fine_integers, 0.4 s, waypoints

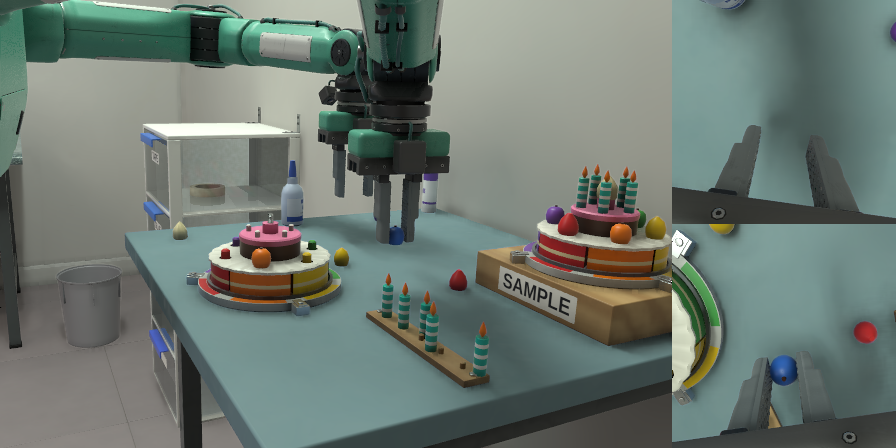R 570 -180 75, 1 0 -100, 100 -7 1, 21. L 616 76 80, -1 0 -100, 100 1 -1, 37. Camera 248 -854 260, 33 91 -23, 94 -34 3
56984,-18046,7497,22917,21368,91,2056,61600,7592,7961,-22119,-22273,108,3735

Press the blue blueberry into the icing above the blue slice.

47326,-9465,10504,24818,19233,68,0,70071,16885,5257,-20241,-23926,5,3735
